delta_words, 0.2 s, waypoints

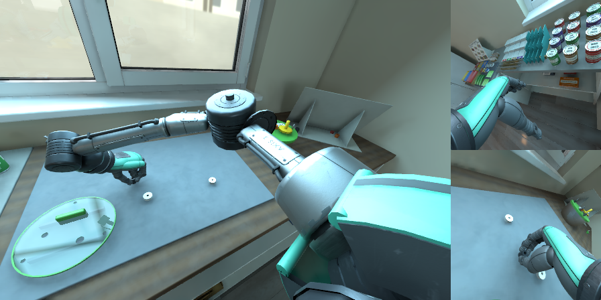R -238 423 354, 3 100 4, 47 -5 88, 5, tips 16 36 124, 24 57 125, 6 55 125, -10 40 61, -21 40 55. L -520 249 -153, 0 100 0, 95 0 -31, 96, tips 15 12 123, 21 -106 124, 4 -106 125, -13 -107 122, -28 -104 102. Base. Head -42 29. Camera 461, 8 60 79, 99 -14 0

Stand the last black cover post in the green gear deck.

R up 17 near 1 tipaway 0 close 5t500513496i498492497m499494497r500500498l501500500 L right 0 tipaway 0 B500500500
